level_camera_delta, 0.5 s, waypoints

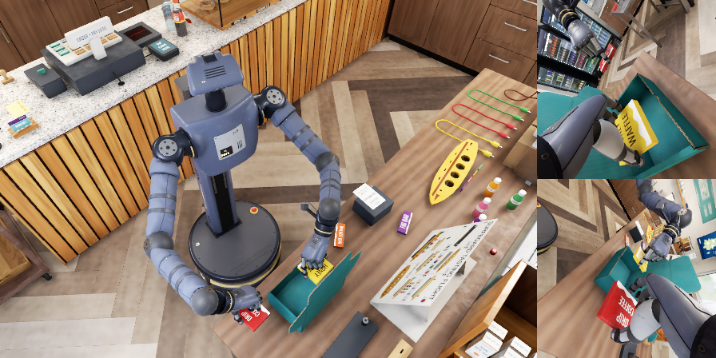R -78 1172 414, 25 94 -22, 69 -1 72, 48, tips 14 4 124, 15 88 126, 6 45 63, -10 43 56, -22 42 51. L 137 1205 575, 22 95 -23, 71 1 71, 59, tips 14 4 125, 16 -95 126, 6 -45 63, -10 -43 56, -22 -42 51. Base. Camera 1349, -1 78 62, 100 2 0

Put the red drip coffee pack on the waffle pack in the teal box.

R500500501500500500485t501512500i500489500m500500500r500500500l501499500 L477519455500501500484t500490502i499510501m500500500r500501500l501501500
